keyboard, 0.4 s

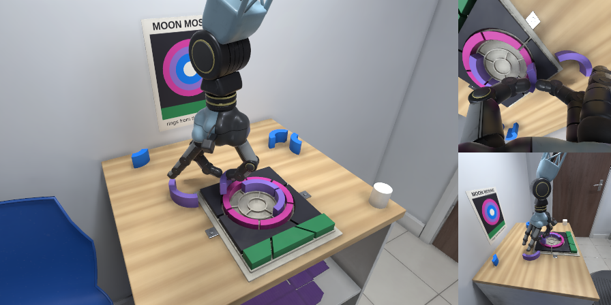R -17 396 507, 0 100 1, -95 0 30, 8, tips 0 -19 158, 30 113 167, 0 12 160, -30 106 171. Base. Camera 470, 0 55 84, 100 1 0

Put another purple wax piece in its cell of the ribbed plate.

> d25 s6 e4 x8
